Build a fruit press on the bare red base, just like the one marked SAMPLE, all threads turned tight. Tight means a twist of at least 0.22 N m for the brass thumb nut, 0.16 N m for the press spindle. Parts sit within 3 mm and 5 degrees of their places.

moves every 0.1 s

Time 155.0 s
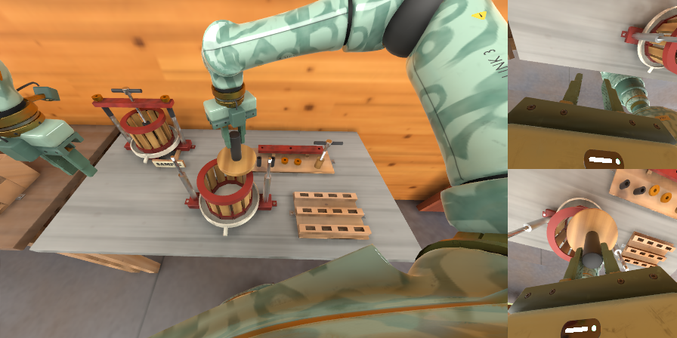C551 R487581335501600501587498549031e558512325 L406577308500600500600500491036e376523242

R469500468
R479506479
R489511489
R497508496
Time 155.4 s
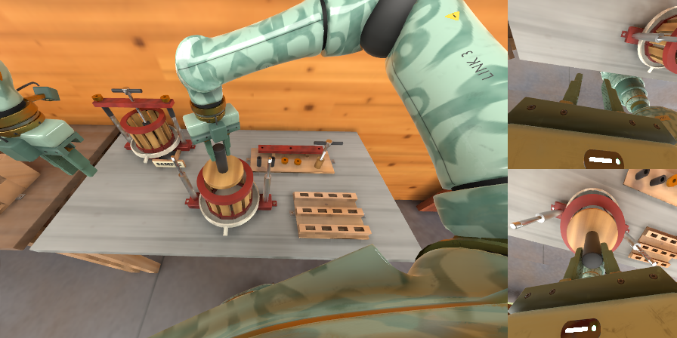C551 R479584328501600501587498549031e549512324 L406578308500600500600500491036e376523242

hold
hold
hold
hold
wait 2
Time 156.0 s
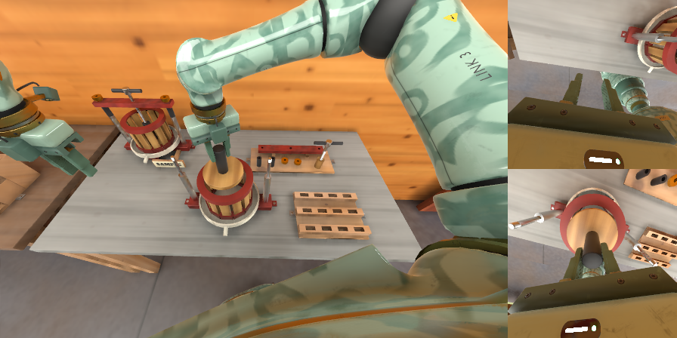C551 R479584328501600501587499549031e549512324 L405577308500600500600500491036e376523242

R501499499
hold
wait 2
R501506499
R501513499
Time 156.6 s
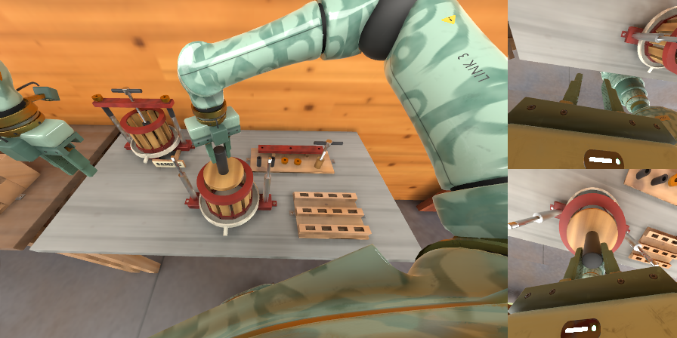C551 R479586328501600501587498549031e549512325 L405577308500600500600500491036e376523242

R501519499
R501521500
R500526500
R500529499
